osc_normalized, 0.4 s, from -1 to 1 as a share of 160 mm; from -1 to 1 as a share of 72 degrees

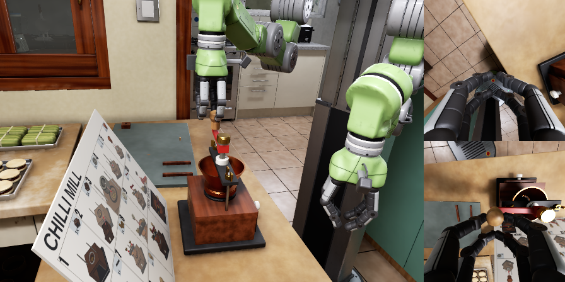R 546 9 250, 0 1 -100, 40 92 1, 23, tips 18 -18 146, 18 21 146, -18 6 145, -18 -3 146. L 435 328 116, 0 0 -100, 59 -81 0, 4, tips 18 10 147, 18 -10 147, -18 -10 147, -18 10 147. Base. Camera 935 569 490, -53 -74 -42, -82 57 5

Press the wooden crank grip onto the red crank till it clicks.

[-0.001, 0.001, -0.038, 0.000, 0.000, 0.000, 0.87, 0.000, 0.000, 0.000, 0.000, 0.000, 0.000, 0.000, 0.000, 0.000, 0.000, 0.000, 0.000, -0.002, -0.002, 0.002, 0.000, 0.000, 0.000, 0.94, 0.000, 0.000, 0.000, 0.000, 0.000, 0.000, 0.000, 0.000, 0.000, 0.000, 0.000, 0.000, 0.000, 0.000, 0.000]
